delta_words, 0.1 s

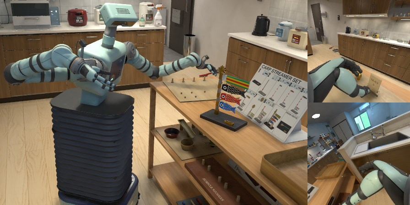R -150 389 1129, 85 39 35, 28 21 -94, 81, tips 13 -10 103, 18 89 104, 3 90 105. L 430 620 1993, 74 63 -23, -29 -1 -96, 38, tips 13 -14 105, 20 -64 106, 5 -65 105. Base. Camera 732, 1 39 92, 100 -3 0

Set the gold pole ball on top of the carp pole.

R right 0 tipaway 0 L right 4 down 26 away 45 tipaway 1 tipleft 1i500500499m500500500 B500500500
